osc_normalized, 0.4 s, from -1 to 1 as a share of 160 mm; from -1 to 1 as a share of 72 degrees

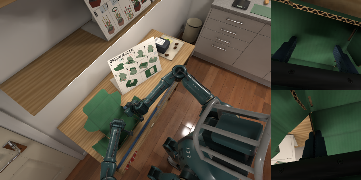R 555 -49 921, 64 -2 -77, 2 100 -1, 2. L 506 108 866, 12 0 -99, 1 100 0, 80. Base. Camera 247 281 1863, 30 -44 -85, -83 -55 0

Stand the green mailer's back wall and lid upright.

[-0.149, 0.008, -0.097, 0.008, -0.104, 0.004, 0.94, 0.000, 0.000, 0.000, 0.000, 0.000, 0.000, -0.46, 0.000, 0.000, 0.000]
